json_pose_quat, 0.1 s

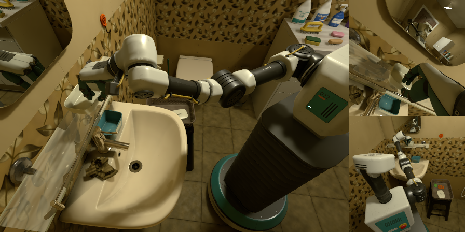R 735 -369 1172, 18 -21 -96, 69 -67 27, 12, tips 15 33 124, 23 61 126, 7 61 125, -10 40 64, -22 40 57. Base. Camera 751 85 1566, -35 -53 -77, -85 52 3
{"arm": {"position": [0.735, -0.369, 1.172], "rotation": [0.132, 0.913, 0.385, 0.043], "gripper": 0.012, "thumb": [0.015, 0.033, 0.124], "index": [0.023, 0.061, 0.126], "middle": [0.007, 0.061, 0.125], "ring": [-0.010, 0.040, 0.064], "little": [-0.022, 0.040, 0.057]}, "base": [0.000, 0.000, 0.000]}

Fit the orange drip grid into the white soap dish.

{"arm": {"position": [0.735, -0.368, 1.173], "rotation": [0.133, 0.913, 0.384, 0.043], "gripper": 0.013, "middle": [0.007, 0.060, 0.125], "ring": [-0.010, 0.040, 0.065], "little": [-0.022, 0.040, 0.059]}}
